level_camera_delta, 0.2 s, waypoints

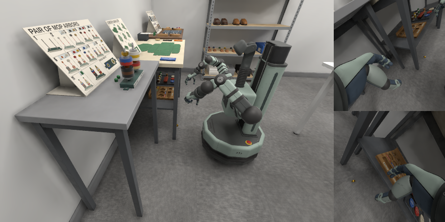R 232 635 1383, -2 100 1, -99 -2 -11, 62, tips 12 2 105, 20 77 106, 5 76 105, -8 34 56. L 167 513 828, 18 94 28, 85 -1 -52, 44, tips 13 -11 104, 20 -68 106, 5 -68 105, -8 -34 55. Base. Camera 1150, 0 57 82, 100 0 0

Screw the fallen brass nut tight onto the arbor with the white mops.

R484603509499518499499t500500500i500500500m500500500r500500500 L501500500500501500499t500500500i500501500m500498500r500500500 B500499500
